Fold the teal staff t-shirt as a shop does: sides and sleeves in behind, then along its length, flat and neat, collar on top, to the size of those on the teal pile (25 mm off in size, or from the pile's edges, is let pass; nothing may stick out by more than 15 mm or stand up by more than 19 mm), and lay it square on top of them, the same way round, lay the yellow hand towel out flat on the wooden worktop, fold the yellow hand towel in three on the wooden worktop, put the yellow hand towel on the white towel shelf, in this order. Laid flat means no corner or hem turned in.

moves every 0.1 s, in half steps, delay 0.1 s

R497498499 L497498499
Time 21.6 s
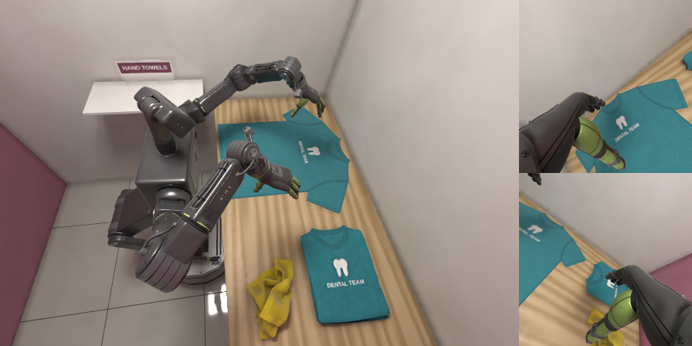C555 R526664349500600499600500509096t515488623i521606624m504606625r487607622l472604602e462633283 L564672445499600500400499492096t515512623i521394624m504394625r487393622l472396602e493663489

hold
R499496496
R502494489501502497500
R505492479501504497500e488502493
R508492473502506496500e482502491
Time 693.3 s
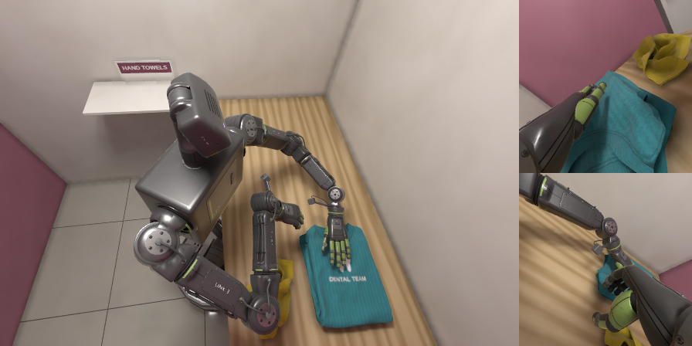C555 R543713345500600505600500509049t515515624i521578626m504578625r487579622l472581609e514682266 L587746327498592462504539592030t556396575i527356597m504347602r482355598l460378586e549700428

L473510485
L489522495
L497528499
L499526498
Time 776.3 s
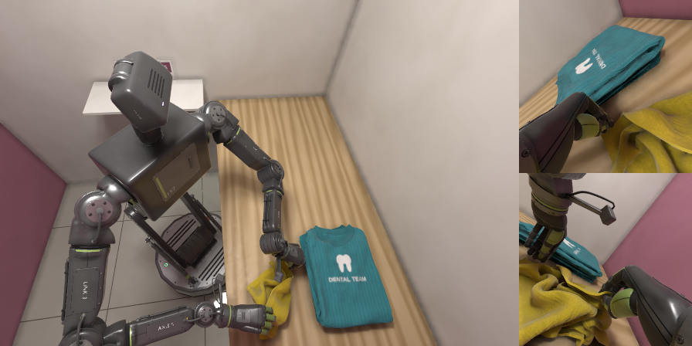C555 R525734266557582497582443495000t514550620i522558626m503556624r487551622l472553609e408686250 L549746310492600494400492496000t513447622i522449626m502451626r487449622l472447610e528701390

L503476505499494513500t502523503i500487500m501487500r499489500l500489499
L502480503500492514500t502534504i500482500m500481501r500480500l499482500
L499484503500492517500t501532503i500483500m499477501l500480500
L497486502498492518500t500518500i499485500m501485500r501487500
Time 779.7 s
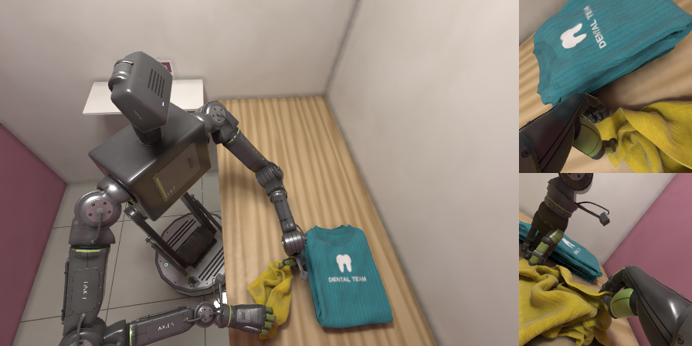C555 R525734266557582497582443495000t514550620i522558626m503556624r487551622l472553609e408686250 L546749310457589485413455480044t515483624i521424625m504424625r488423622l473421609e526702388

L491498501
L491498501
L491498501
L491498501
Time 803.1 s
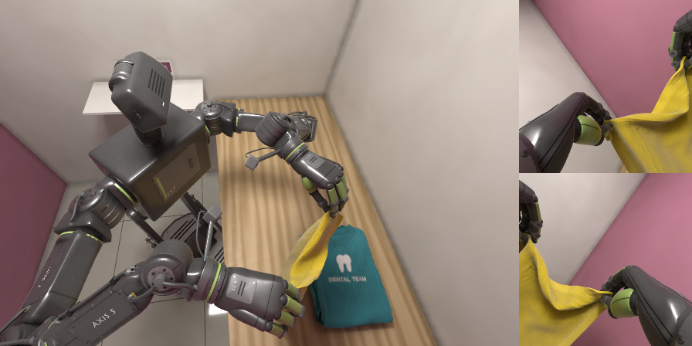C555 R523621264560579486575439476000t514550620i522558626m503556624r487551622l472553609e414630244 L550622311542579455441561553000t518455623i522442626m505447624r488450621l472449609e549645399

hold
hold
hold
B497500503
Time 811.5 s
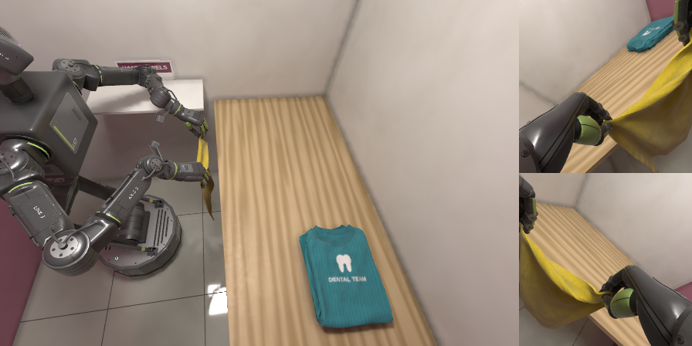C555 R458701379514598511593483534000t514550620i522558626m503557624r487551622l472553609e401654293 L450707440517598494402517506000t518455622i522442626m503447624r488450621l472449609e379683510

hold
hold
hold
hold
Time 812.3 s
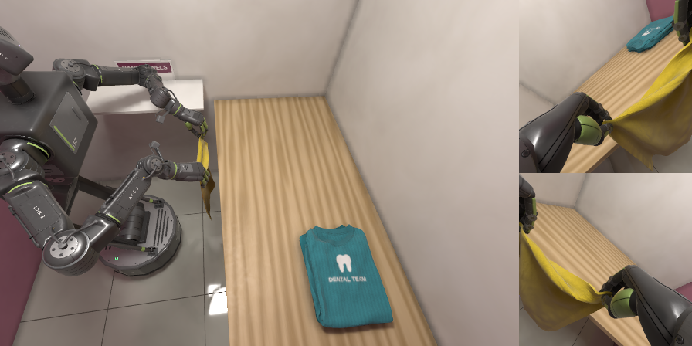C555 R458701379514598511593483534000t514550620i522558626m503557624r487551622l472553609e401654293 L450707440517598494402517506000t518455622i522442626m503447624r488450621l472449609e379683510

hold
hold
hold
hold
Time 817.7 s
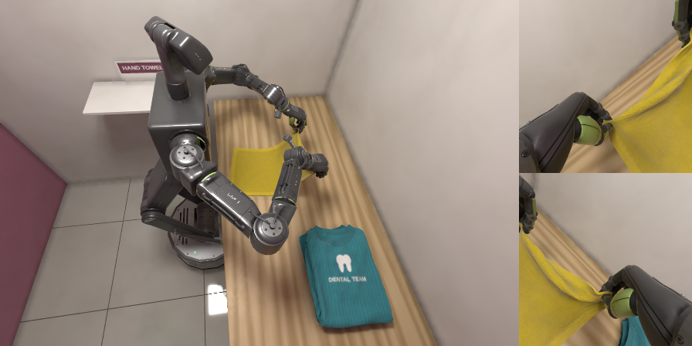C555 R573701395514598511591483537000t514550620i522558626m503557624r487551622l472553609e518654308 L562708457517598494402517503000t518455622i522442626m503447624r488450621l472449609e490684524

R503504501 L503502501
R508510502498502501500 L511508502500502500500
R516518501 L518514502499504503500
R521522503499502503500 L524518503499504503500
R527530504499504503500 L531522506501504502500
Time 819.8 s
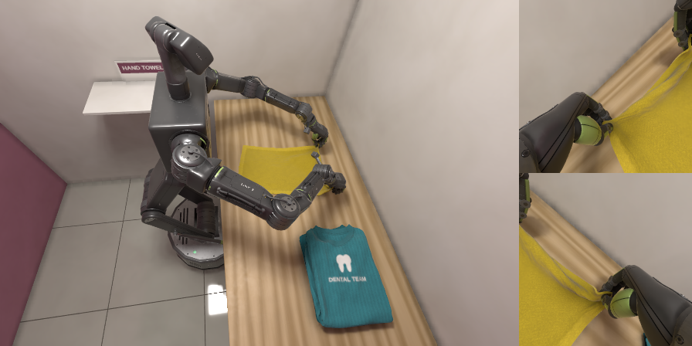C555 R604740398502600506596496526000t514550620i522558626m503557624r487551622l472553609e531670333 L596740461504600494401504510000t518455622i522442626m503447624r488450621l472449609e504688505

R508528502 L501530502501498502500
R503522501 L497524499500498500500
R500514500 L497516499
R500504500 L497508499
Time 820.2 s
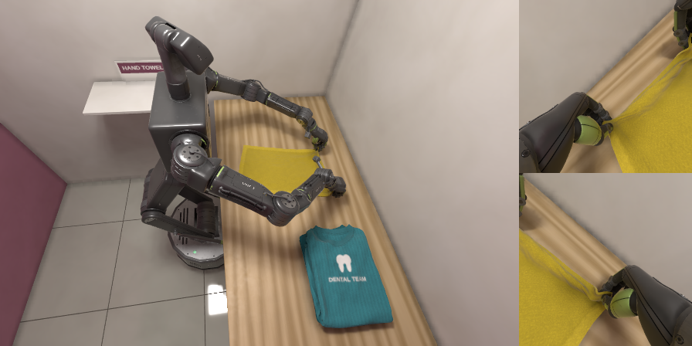C555 R606745398502600506597496526000t514550620i522558626m503557624r487551622l472553609e531673336 L597746461503600495400503509000t518455622i522442626m503447624r488450621l472449609e504690503

R498500501
L497498499
R497498499
hold
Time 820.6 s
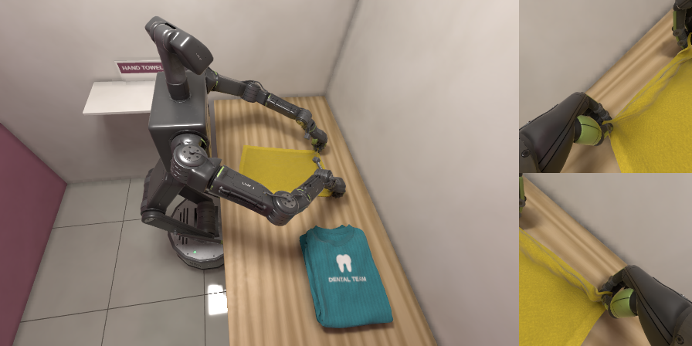C555 R606746398502600506597496526000t514550620i522558626m503557624r487551622l472553609e531673336 L597746461503600495400504509000t518455622i522442626m503447624r488450621l472449609e503690502

hold
hold
R496498498
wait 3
L498500501
R500500500 L498502501
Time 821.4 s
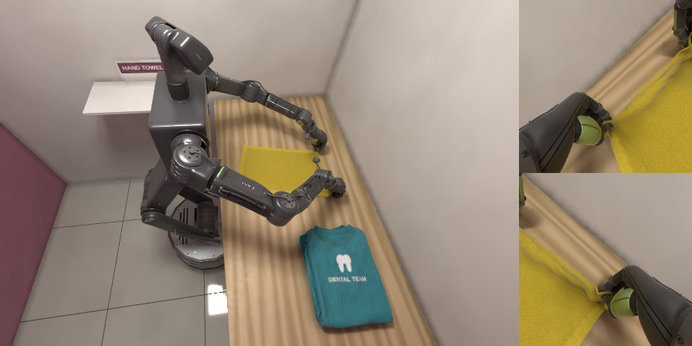C555 R606746398502600506597496526000t514550620i522558626m503557624r487551622l472553609e531673336 L597746461503600495400504509000t518455622i522442626m503447624r488450621l472449609e503690502

R502504499 L500504500
R503506501499500503500 L500508500499500503500
R503506501 L500510500
R503506501 L501510502
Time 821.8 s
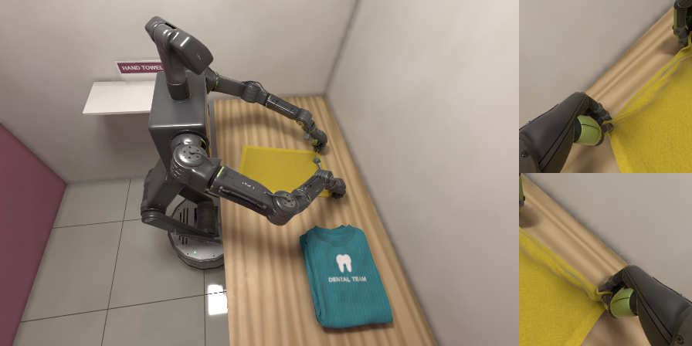C555 R607747398501600506597497526000t514550620i522558626m503557624r487551622l472553609e531674338 L597748461502600494400502509000t518455622i522442626m503447624r488450621l472449609e504691501

R503506501500502500500 L501510502
R503504501 L500508500501500502500
R502502499498500501500 L498508501
R502502499t507528482m502489495 L498508501t503466478
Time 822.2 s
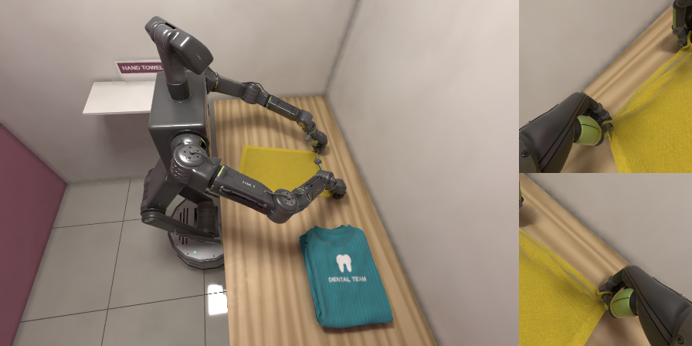C555 R608749398501600506597498525000t514550620i522558626m503557624r487551622l472553609e531675340 L598750461502600495400502509000t518455622i522442626m503447624r488450621l472449609e505691500

R503500501t505519489i498480491m502492496r500502500l500502500 L500506500t501474486i498521491m501507497r500498500l500498500
R503500501t502499500i499493497m501499499r500506500l500506500 L502506499t499495497i499508496m501498499r500493500l500492500
R503498501t501485504i499501499m500503500r500508500l501507500 L502506499t497510502i499499499m501493501r500492500l500489500
R504498499t501480505i500504499m500505501r500509500l500509500 L502504499t497512502i499499499m500492501r500491500
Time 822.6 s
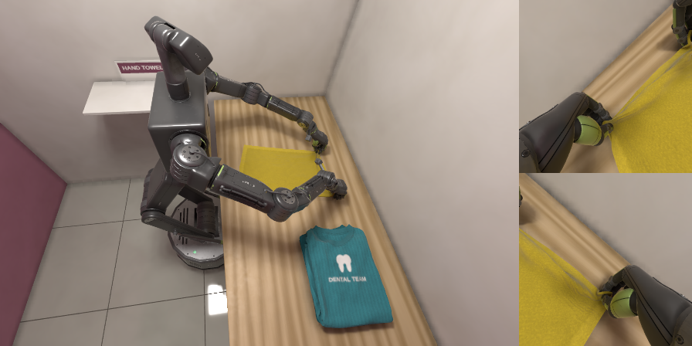C555 R609749398500600505597498525000t514550620i522558626m503557624r487555622l472556609e532675341 L599750461501600495400502509000t518456622i522440626m504446624r488447621l472445609e505691499

R504498499t502476505i499504499m501506501r500507500l500507500 L502502499t496516502i499497499m500491501r500492500l500493500
R503496501t501483503i500506500m501506501r500506500l500507500 L501502502t497517502i499496499m500493500r500493500l500494500
R501496502t500494500r500505500l500505500 L501502502t497517501i500495500r500494500l500494500
R503496501t499497500i500505500m500505500r500506500l500506500 L501502502t498517501i500495500m500496500r500494500l500493500
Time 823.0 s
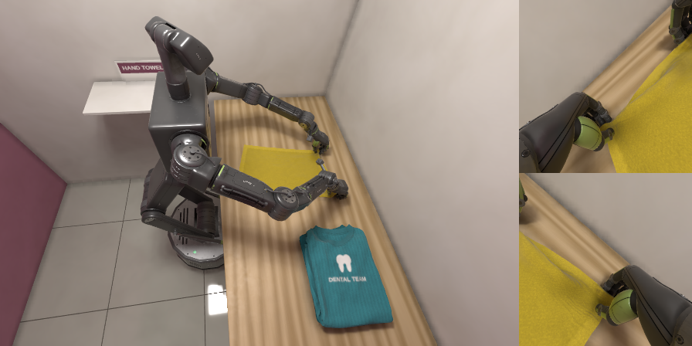C555 R610749398500600505597499525024t516526625i521565625m504565626r487564622l473566609e532675342 L600750461501600495400502509019t515470624i521436625m504435625r488436621l472434609e506690497

R503498501i500503500 L501504502t498515500
R503498501t500497500i500504500m500505500r500505500l500505500 L501504502t499514500i500495500m500496500r500495500l500495500
R504498502m500503500 L501504502t499511500r500496500
R504496502t500496500i500505500m500504500r500505500l500505500 L501504502t500511500i500495500m500495500r500495500l500495500
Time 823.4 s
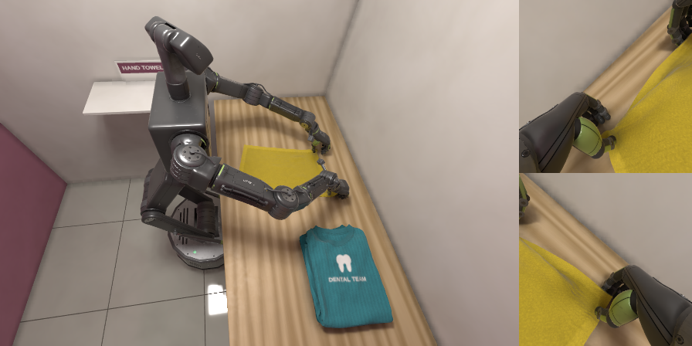C555 R612749397500600505597499525029t515525625i521569625m504569625r487570622l472571609e532675343 L602751461501600495400502509034t514481623i521431625m504431625r488431621l472429609e507690496

R503496501 L501504502t500508501
R503496501t500495500i500505500m500505500r500505500l500505500 L501504502t501509501i500495500m500495500r500495500l500495500
R503498501 L500504500t500507501
R503498501t500495500i500504500m500505500r500504500l500504500 L500504500t501507500i500495500m500495500r500495500l500495500
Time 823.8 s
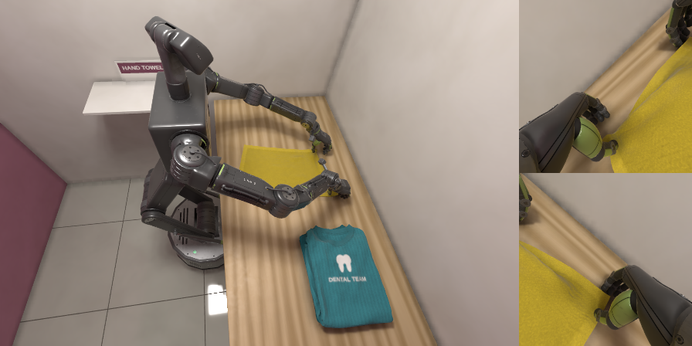C555 R613749398500600505597499526040t515520624i521574625m504575625r487575622l472577609e532675345 L603750461501600495400502509047t514488624i521425625m504426625r488425621l472423609e508689495

R503498501t500496500i500503500r500503500l500503500 L501504502t501505500
R503498501
L498504501t501502501
Lt501500501
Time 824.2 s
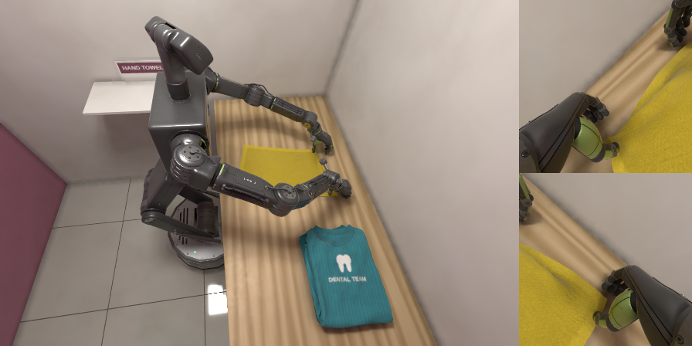C555 R614749398500600505597499526046t515516624i521577625m504578625r487578622l472580609e533675346 L604751461501600495400501509053t515490624i521422625m504422625r488422621l472420609e509689494

Lt501498501
Lt501497501
Lt501496500
Lt501495500
R497496499 L496502501t501501500i500493500m500494500r500493500l501494500
R497488499 L497494499t501502500
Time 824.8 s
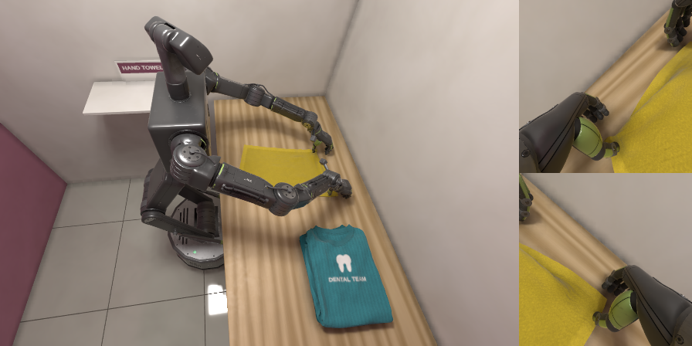C555 R614749398500600505597499526047t515516624i521577625m504578625r487578622l472580609e532675346 L604750461501600495400501509053t515489625i521421625m504421625r488421621l472418609e509689494

R497476499 L497484499t501504500i500493500m500493500r500493500l500494500
R497466499e505478494 L496472501t501517499i500485500m500484500r500485500l500490497
R494460499 L496464501500498500500t501519499i500486500m500484500l500489496
R485456496500502500500 L490460500499496503500t500513500i500488500r500488500
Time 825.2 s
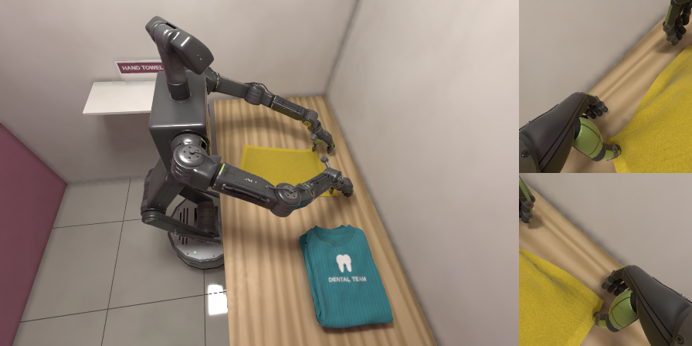C555 R614743398500600505597498525047t515516624i521577625m504578625r487578622l472580609e533671343 L604746461501600495400501508083t516503624i521405626m504405626r487405622l472406607e509687496

R474456494501504502500 L482460498499496506500t499503500
R460456488 L472462498500494507500m500499500l500499500e497486521
R451460485499502503500 L464468498500494507500e495488525
R447468483 L462476497501496504500l500499500
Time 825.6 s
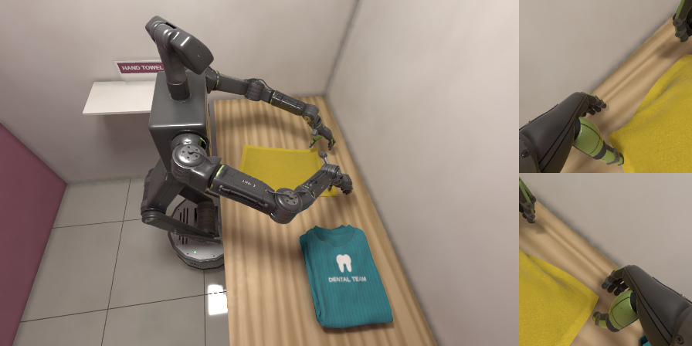C555 R606734395500600506597499523047t515516624i521577625m504578625r487578622l472580609e531666333 L598738461496600495400496504090t515506624i521400625m504401625r487400622l472402606e507685501

R449476486 L462484497501496504500l500499499
R456484489501502502500 L467492498
R468490493 L477496499499498503500
R482496495e497494492 L487498499
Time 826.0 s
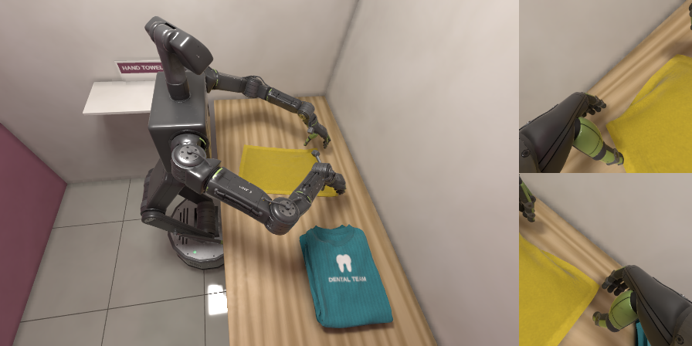C555 R598730393499600506598499522047t515516624i521577625m504578625r487578622l472580609e528664325 L592736460494600495400494502090t515506624i521400625m504401625r487400622l473404606e505686505

R492498498498500501500e501494502
Re503496505
hold
hold
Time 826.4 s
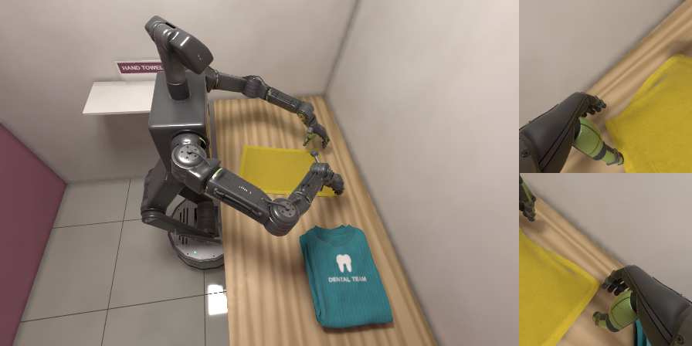C555 R597731392499600505598500522047t515516624i521577625m504578625r487578622l472580609e528663325 L591737460493600495400494502090t515506624i521400625m504401625r487400622l473404607e505686505

R498496501
hold
B503502496
B513508484
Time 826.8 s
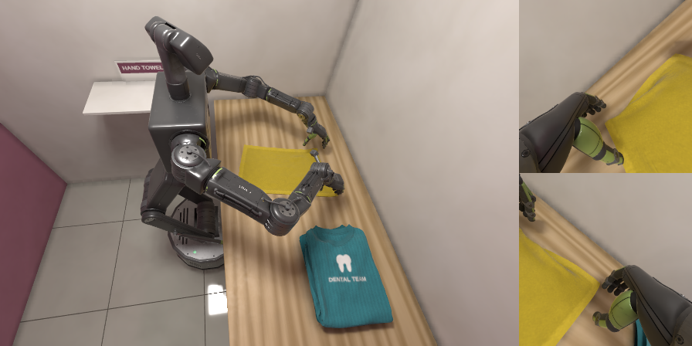C555 R597730392499600505598500522047t515516624i521577625m504578625r487578622l472580609e529663325 L592736460494600495400494502090t515506624i521400625m504401625r487400622l473404607e505686505

B525514469
B532517461
B530517463
B521512474
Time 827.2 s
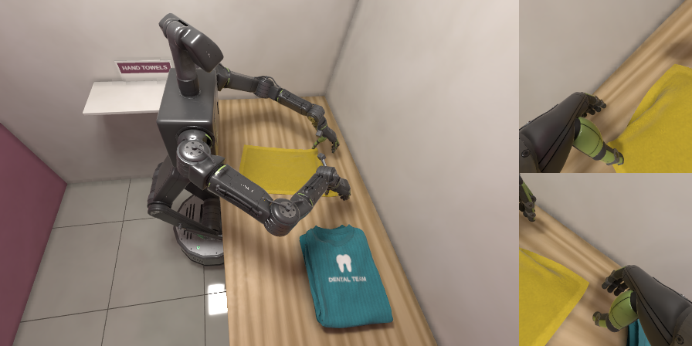C555 R606731385499600505599501512047t515516624i521577625m504578625r487578622l472580609e530663325 L608737453493600495401493513090t515506624i521400625m504401625r487400622l473404607e526686506

hold
hold
hold
hold
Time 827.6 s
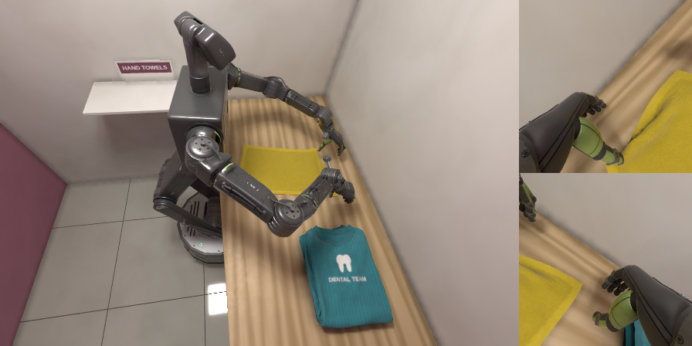C555 R605729382500600506600499510047t515516624i521577625m504578625r487578622l472580609e530663323 L608735450494600496401494515090t515506624i521400625m504401625r487400622l473404607e529686507

hold
hold
hold
hold
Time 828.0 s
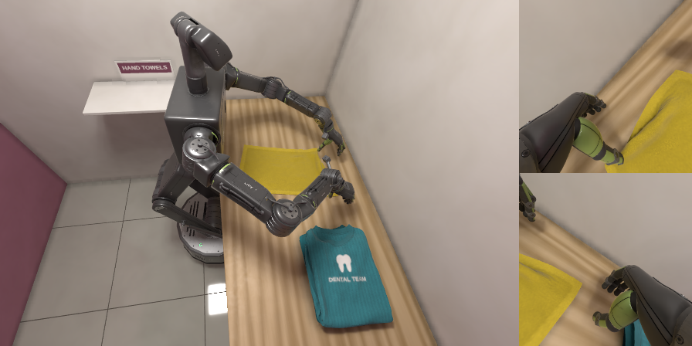C555 R607731383499600505600501510047t515516624i521577625m504578625r487578622l472580609e530663324 L610737451493600495401493514090t515506624i521400625m504401625r487400622l473404607e529686506

L493494500500500500500
hold
L496498498t500507499i500494499m500493500r500493500l499493497
L493498493
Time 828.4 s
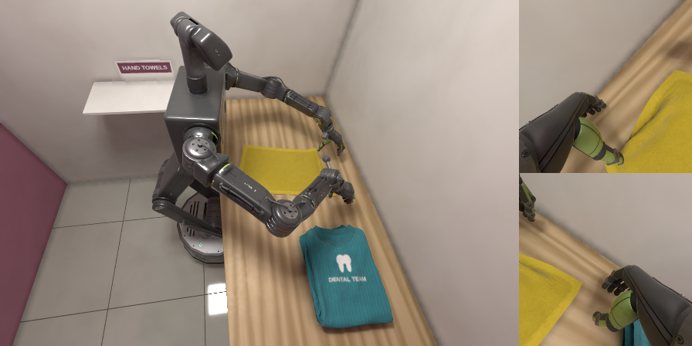C555 R606730383499600505600500510047t515516624i521577625m504578625r487578622l472580609e530663324 L609736450493600495401493514093t515507624i521399625m504399625r487399622l473403606e529686506

L485498489501500502500l499493497
R496496498 L474498484501500504500l499495497
R495494496 L468498478501500504500
R494492495 L465498473502498506500l500498499
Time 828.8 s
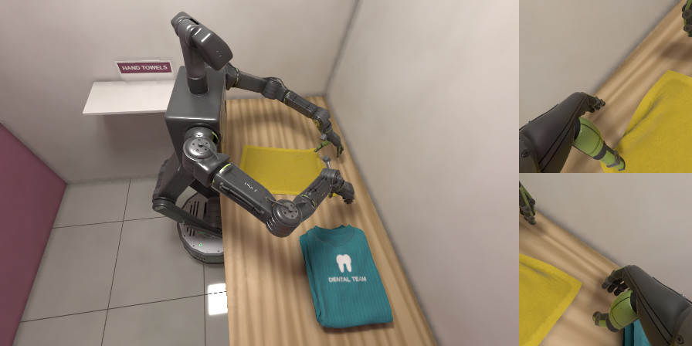C555 R606730382499600505600500510047t515516624i521577625m504578625r487578622l472580609e530663323 L605736447490599496401491514096t515512623i521395624m504394625r487393622l472396602e529686506

R491490494 L464498469501498509500
R492488491 L467498469501498509500
R490488490 L470500470500498507500
R489488488500498500500 L474502469500500507500
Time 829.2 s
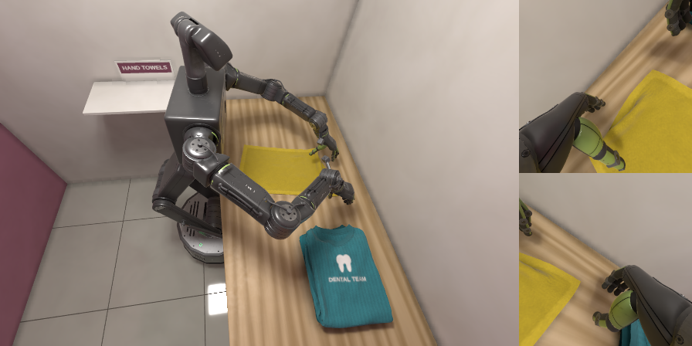C555 R605728380499600505600500510047t515516624i521577625m504578625r487578622l472580609e529662321 L597736440484599497402485512096t515512623i521395624m504394625r487393622l472395602e529688503

R489484488500496500500 L476508468502500506500
R487480485500494500500 L479520469502500506500
R486480483500492500500 L482530474502500506500
R488484486500492500500 L491532487
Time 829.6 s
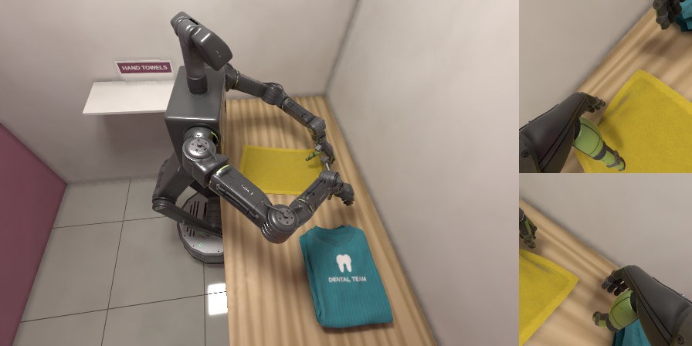C555 R602725377499600505599500514047t515516624i521577625m504578625r487578622l472580609e526660317 L593741433480598498403480512096t515512623i521395624m504394625r487393622l472395602e530690498

R490488492 L497528495
R492492496500498500500 L498522501
R494494499499498498500 L497516502
hold
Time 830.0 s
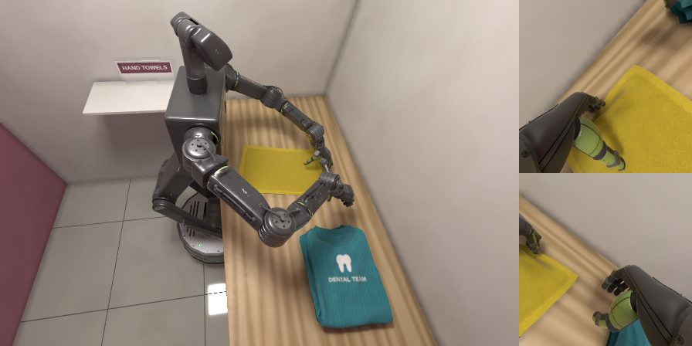C555 R601724375499600505599500517047t515516624i521577625m504578625r487578622l472580609e524659315 L593746432479598498403480512096t515512623i521395624m504394625r487393622l472395602e529692496

hold
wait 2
L498498501498500501500
hold
R498498504
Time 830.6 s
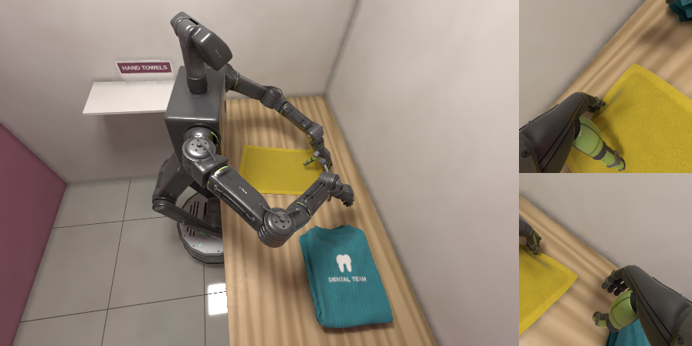C555 R601724375500600505599500517047t515516624i521577625m504578625r487578622l472580609e524659315 L593747432479598497403479512096t515512623i521395624m504394625r487393622l472395602e529692496

hold
hold
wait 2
L498500501
L499502503
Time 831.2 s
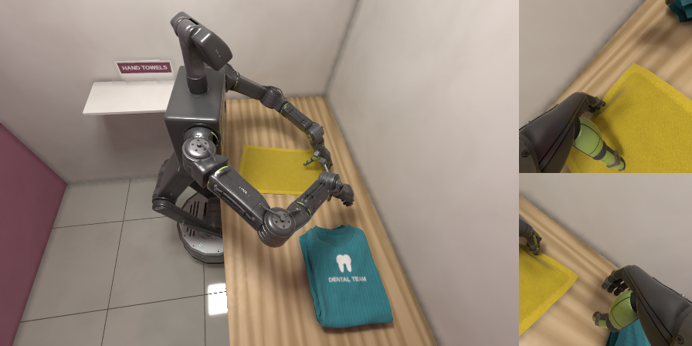C555 R601724375500600505599500517047t515516624i521577625m504578625r487578622l472580609e524659315 L593747432479598497403479512096t515512623i521395624m504394625r487393622l472395602e529692496

hold
L497502502
L497502502
L498502501
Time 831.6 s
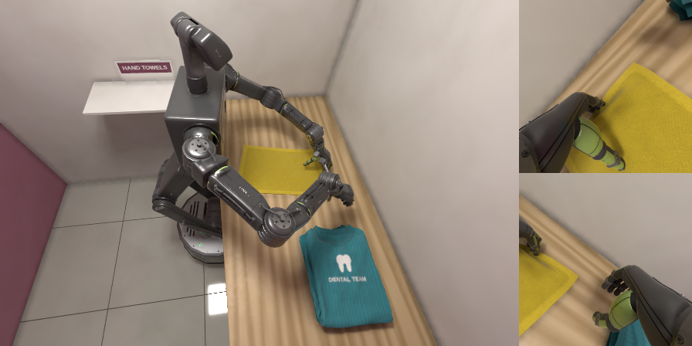C555 R601724375500600505599500517047t515516624i521577625m504578625r487578622l472580609e524659315 L592748432479598497403479512096t515512623i521395624m504394625r487393622l472395602e529693496

L498502501
hold
L498502501
hold
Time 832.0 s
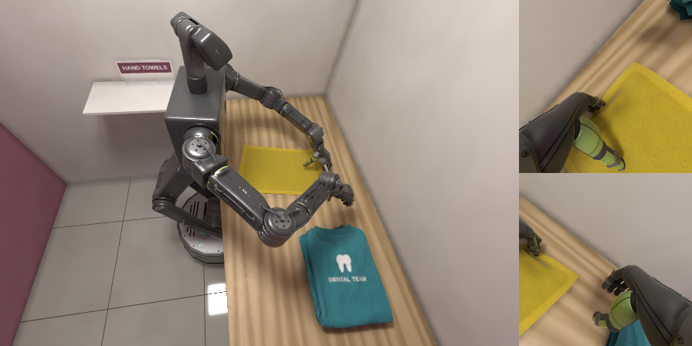C555 R601724375500600505599500517047t515516624i521577625m504578625r487578622l472580609e524659315 L593748432479598497403479512096t515512623i521395624m504394625r487393622l472395602e529693496

L497502502
hold
hold
hold
L501500502
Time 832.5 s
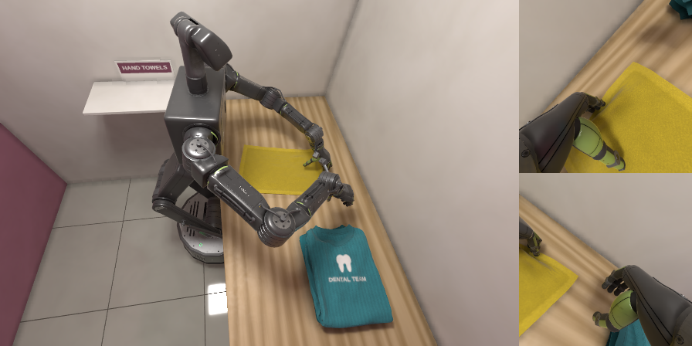C555 R601724375500600505599500517047t515516624i521577625m504578625r487578622l472580609e524660315 L593749432479598497403480512096t515512623i521395624m504394625r487393622l472395602e528693496

L507502503m500499500
L509502503
L511500505
L511500505m500497500
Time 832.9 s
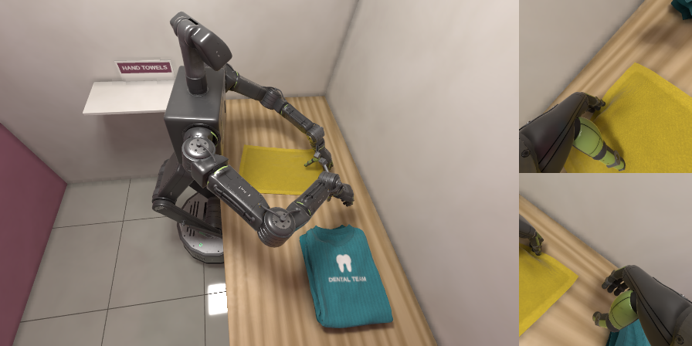C555 R601724375500600505599500517047t515516624i521577625m504578625r487578622l472580609e524660315 L595749433479598497403480512096t515512623i521395624m504395625r487393622l472395602e529692495

L512502507
L509502506m500496500
L509500506
L511500505
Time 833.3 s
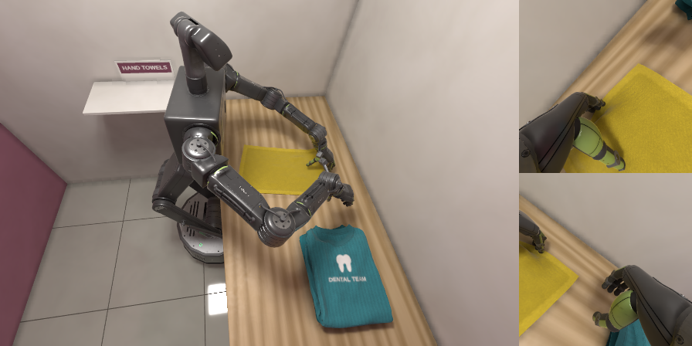C555 R601724375500600505599500517047t515516624i521577625m504578625r487578622l472580609e524660315 L597749433479598497403480513096t515512623i521395624m505394625r487393622l472395602e530692494

L511502505
L511502505
L511502505
L509502506m499497499
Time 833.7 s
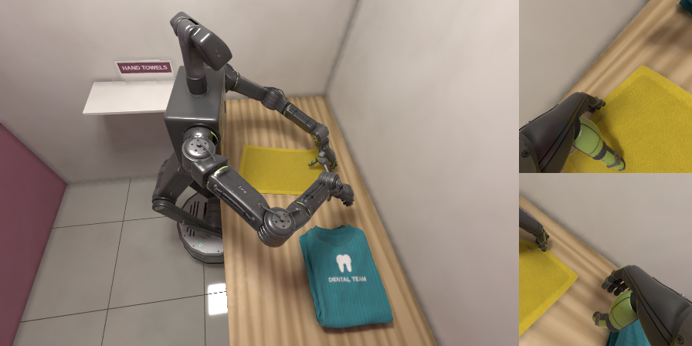C555 R601724375500600505599500517047t515516624i521577625m504578625r487578622l472580609e524660315 L600749434479598497403480513096t515512623i521395624m505394625r487393622l472395602e531691492

L509500506
L512500507
L511502505
L511500505m499498500
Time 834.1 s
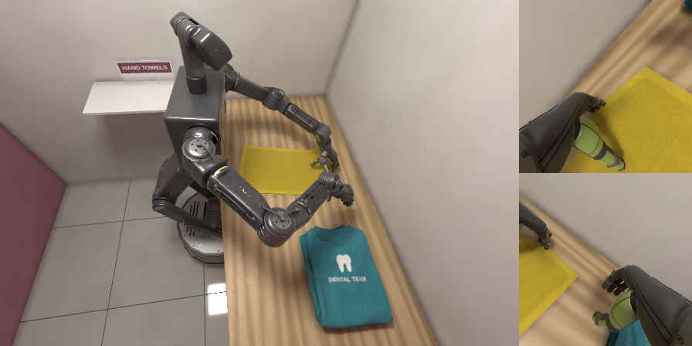C555 R601724375500600505599500517047t515516624i521577625m504578625r487578622l472580609e524660315 L603749434479598497403480513096t515512623i521395624m504393625r487393622l472395602e532690491

L509500506
L506502505
hold
hold
